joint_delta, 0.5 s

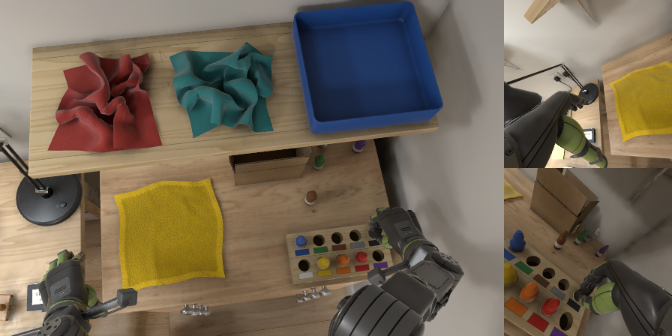R joints 141 43 116 93 -88 -48 -124, 290 -668 69, 6 -1 -100, 95 -30 6, 9, tips 15 35 125, 24 58 125, 6 60 125, -10 43 56, -22 42 51. L joints 99 3 -88 92 -118 91 -92, 483 -94 178, 0 0 -100, -100 0 0, 96, tips 15 12 123, 21 -106 124, 4 -106 125, -13 -107 122, -28 -104 102. Torso joints 403. Base. Camera 283 -323 1044, 27 -17 -95, -50 -86 1

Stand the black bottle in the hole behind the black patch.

R500500500500500500500515t500489499i500509500m500510500r500499501l500499501
